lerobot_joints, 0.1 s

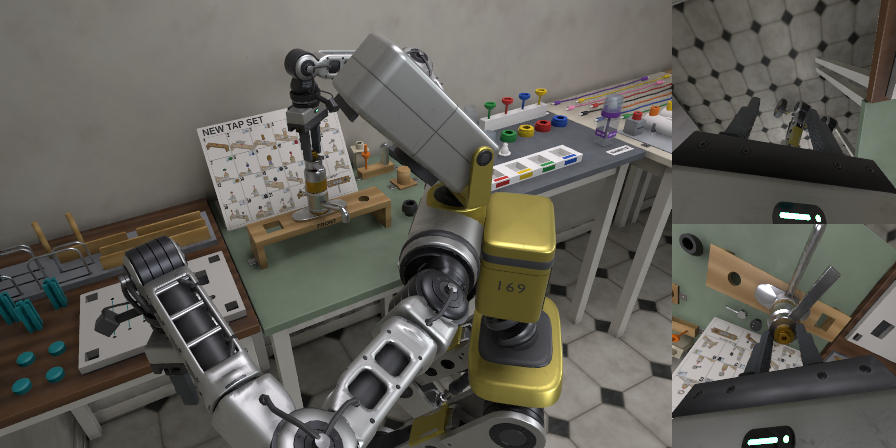R joints 135 47 -110 97 -59 101 56, 408 -232 1043, 0 0 -100, 14 99 0, 33. L joints 124 77 -99 108 105 -110 -131, 360 380 980, 0 0 -100, 29 -96 0, 65. Torso joints 286. Base. Camera -19 720 1535, 31 -77 -56, -94 -32 -8
{"right_j1.pos": 135.3, "right_j2.pos": 47.3, "right_j3.pos": -109.9, "right_j4.pos": 97.3, "right_j5.pos": -58.5, "right_j6.pos": 101.0, "right_j7.pos": 56.0, "right_grip.pos": 30, "left_j1.pos": 123.8, "left_j2.pos": 77.2, "left_j3.pos": -99.3, "left_j4.pos": 107.6, "left_j5.pos": 104.7, "left_j6.pos": -110.2, "left_j7.pos": -130.9, "left_grip.pos": 59, "t1.pos": 286.0, "forward.pos": 0.0, "left.pos": 0.0, "turn_left.pos": 0.0}

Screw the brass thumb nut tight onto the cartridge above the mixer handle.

{"right_j1.pos": 132.9, "right_j2.pos": 47.8, "right_j3.pos": -106.6, "right_j4.pos": 97.1, "right_j5.pos": -59.9, "right_j6.pos": 102.7, "right_j7.pos": 28.8, "right_grip.pos": 30, "left_j1.pos": 124.0, "left_j2.pos": 77.0, "left_j3.pos": -99.2, "left_j4.pos": 107.5, "left_j5.pos": 104.9, "left_j6.pos": -110.4, "left_j7.pos": -130.9, "left_grip.pos": 59, "t1.pos": 284.8, "forward.pos": 0.0, "left.pos": 0.0, "turn_left.pos": 0.0}
